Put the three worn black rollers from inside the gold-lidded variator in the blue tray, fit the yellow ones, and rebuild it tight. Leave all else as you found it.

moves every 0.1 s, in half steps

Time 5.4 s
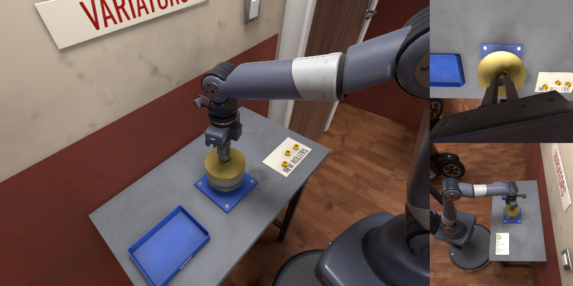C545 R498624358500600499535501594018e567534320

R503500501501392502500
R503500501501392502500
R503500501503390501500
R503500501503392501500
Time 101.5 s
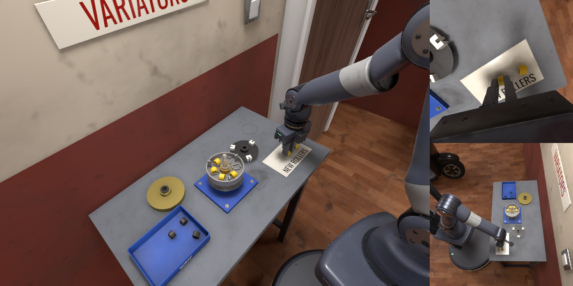C545 R554656387500600500586500551014e582535337

hold
hold
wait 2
R502484499
R499466498500502500500
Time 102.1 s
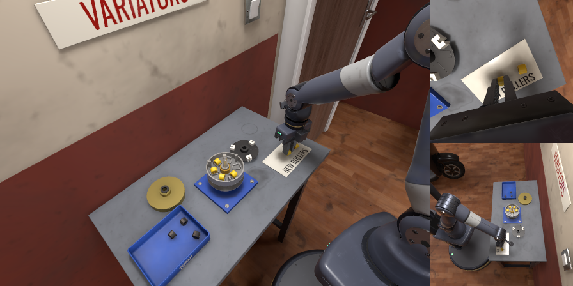C545 R554653387500600500586500551014e583535336

R480442492501516497500
R457426483501530494500
R435422474503536493500
R418428468503538493500
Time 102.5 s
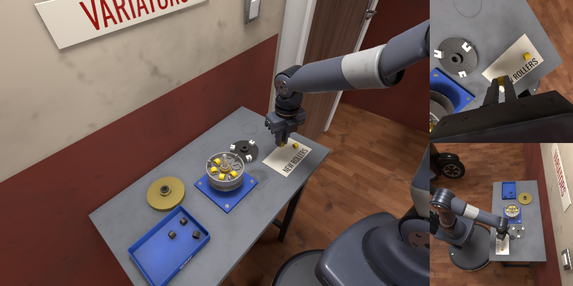C545 R543638383504600501595496531014e583531328

R408436463502540492500
R405444462500540493500
R402452462500540493500
R400460461500540493500
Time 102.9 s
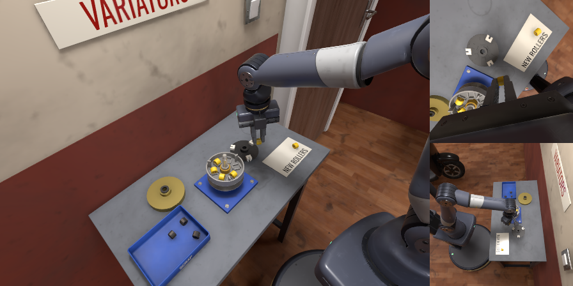C545 R522627375511599500599489502014e575532325

R397470461500540493500
R400482461497540492500
R421506468498532494500
R448526479498524497500
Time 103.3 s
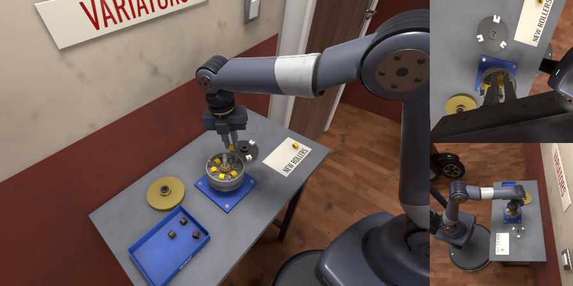C545 R504625368516599497596483478014e561539326

R476520489499514498500
R495506496
hold
hold
hold
